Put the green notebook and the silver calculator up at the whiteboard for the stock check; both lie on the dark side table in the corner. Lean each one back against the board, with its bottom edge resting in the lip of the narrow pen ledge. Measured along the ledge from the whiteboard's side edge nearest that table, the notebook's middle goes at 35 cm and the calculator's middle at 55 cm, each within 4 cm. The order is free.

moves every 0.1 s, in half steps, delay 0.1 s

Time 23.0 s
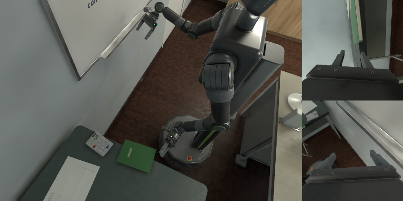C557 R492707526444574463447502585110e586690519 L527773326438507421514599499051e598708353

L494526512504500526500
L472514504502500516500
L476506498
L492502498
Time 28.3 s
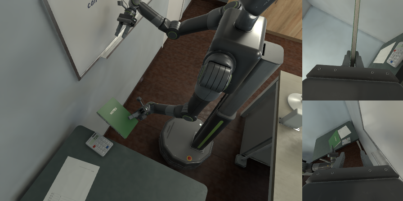C557 R457669468460552424425528559050e543671493 L473728369434453441442581500013e561713371

R453442425476498510500 L457434569504518528500
R457444423476500508500 L457436569505518528500
R463444421478498506500 L455436569508520526500
R473450430482496504500 L453436569510522524500
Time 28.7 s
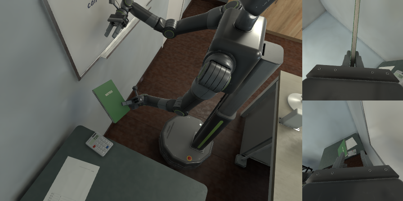C557 R447657451459535416422533552050e536663485 L462714385438442448427567512013e550710379

R487460444488496504500 L451436567510522522500
R499474464494498502500 L451436565510522520500
L451434565512522518500
R506496498 L457430565512522520500
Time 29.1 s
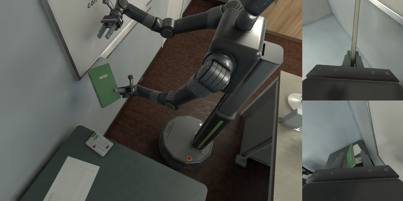C557 R443650440460528413420536548050e534660481 L451701399439436453421553530013e538705387

L463426565510522520500
L473430556506520518500
L485442542504514516500
L496462524502508512500
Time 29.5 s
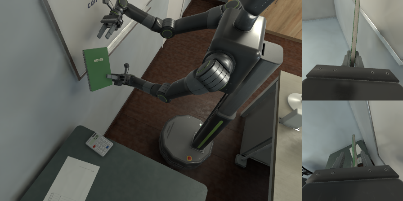C557 R443650440460528413420536548050e534660481 L443687413441431458420540546013e529699393

L502480508
R504498500
L504496498500500502500
hold
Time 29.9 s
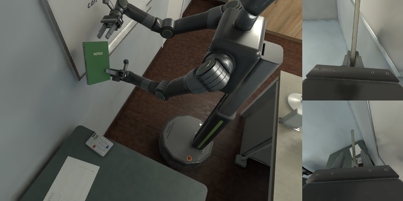C557 R443650440460528413420536548050e534660481 L442684415443429459420537548013e528698394

hold
hold
L504494500
R508496498 L506492500
R510496498 L508490500
